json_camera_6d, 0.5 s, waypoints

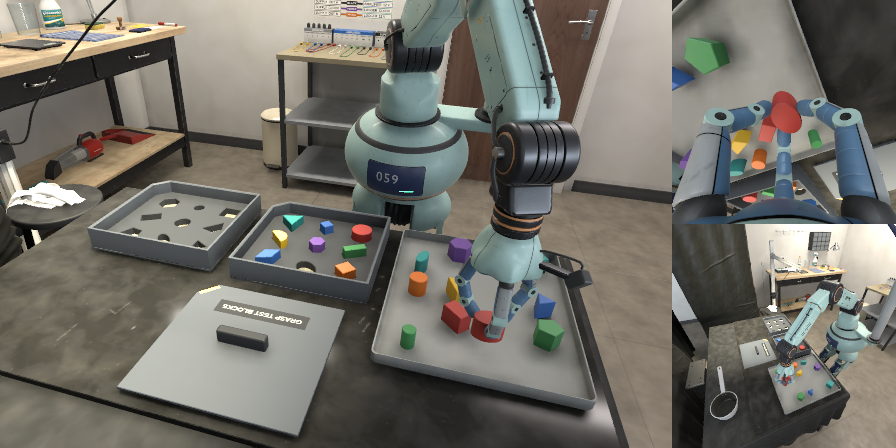R 224 135 647, -3 87 50, -96 12 -26, 32, tips 0 -23 146, 21 12 146, -21 12 146. Base. Camera 1280, 3 -86 -51
{"arm": {"position": [0.224, 0.135, 0.647], "rotation": [0.284, 0.482, -0.829, -0.959, 0.118, -0.260], "gripper": 0.032, "thumb": [0.000, -0.023, 0.146], "index": [0.021, 0.012, 0.146], "middle": [-0.021, 0.012, 0.146]}, "base": [0.000, 0.000, 0.000]}

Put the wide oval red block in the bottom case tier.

{"arm": {"position": [0.072, 0.061, 0.726], "rotation": [-0.161, 0.484, -0.860, -0.986, -0.114, 0.120], "gripper": 0.017, "thumb": [0.000, -0.014, 0.142], "index": [0.009, 0.005, 0.141], "middle": [-0.009, 0.006, 0.141]}, "base": [0.000, 0.000, 0.000]}
